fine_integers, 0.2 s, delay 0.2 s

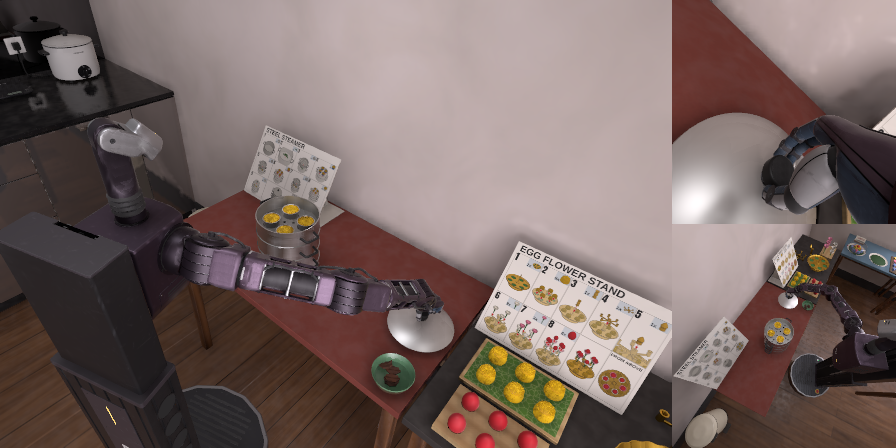R 446 -613 61, 0 0 -100, 95 -31 0, 27, tips 13 19 104, 20 59 105, 5 59 105, -8 34 53, -18 33 48. Base. Camera -447 -655 1044, 74 28 -61, 39 -92 4
44628,-61294,6120,25399,18452,54,2717,1298,1900,10442,2043,5878,10501,532,5876,10507,-827,3372,5308,-1758,3312,4813,0,0,0

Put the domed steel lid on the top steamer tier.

44828,-58810,13377,24876,19172,37,1210,1445,3997,9794,1834,4720,10251,489,4771,10156,-820,3364,5001,-1738,3314,4546,-6,12,0
